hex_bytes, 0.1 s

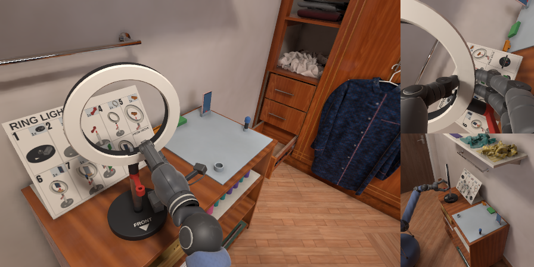R -101 379 464, -49 2 87, 34 93 17, 24, tips 0 -25 175, 15 21 177, -15 22 178. Base. Camera 617, 4 56 83, 100 -7 0

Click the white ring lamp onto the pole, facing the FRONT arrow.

800800800800800800D648007F180180081D80180081D802800800800
